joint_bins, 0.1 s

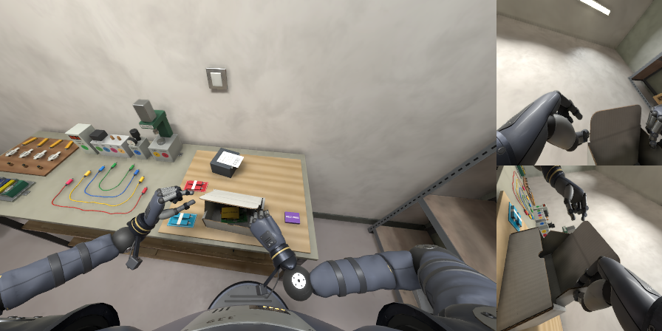R joints 31 41 -101 126 -67 -69 63, 377 -32 139, 84 4 -54, 37 69 63, 0, tips 12 40 123, 17 52 124, 7 45 63, -10 43 56, -22 41 51. L joints 0 68 -47 109 33 56 27, 394 182 227, 45 -87 -21, -29 8 -95, 11, tips 15 -28 124, 15 -65 125, 6 -44 75, -10 -40 66, -21 -39 60. Torso joints 776. Base. Head 0 49. Camera 128 0 685, 66 0 -75, 0 -100 0

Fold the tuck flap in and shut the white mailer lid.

128 128 128 128 128 128 128 0 128 128 128 128 128 128 128 128 128 128 128 128 128 128 128 128 127 128 128 129 128 128 30 128 128 128 128 128 128 128 128 128 128 128 128 128 128 128 128 128 128 128 128 128
